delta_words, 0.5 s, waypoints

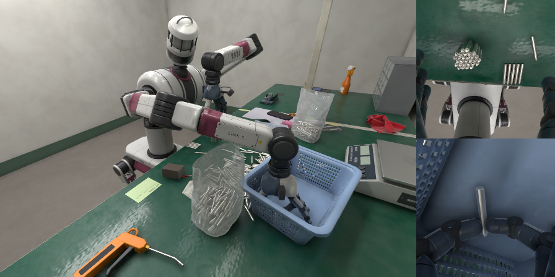R 192 486 399, 5 99 -10, 99 -7 -15, 2, tips 0 -12 128, 23 92 138, 0 7 130, -23 85 142. L 16 341 832, 0 100 0, -56 0 -83, 126, tips 0 76 145, 23 -74 147, 0 -74 147, -23 -74 147. Camera 492, -1 49 87, 100 3 0

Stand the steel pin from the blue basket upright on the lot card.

R right 6 away 5 tipaway 5 ccw 2 tipright 1 close 2t500502499i500498502m500496498r500502499 L right 0
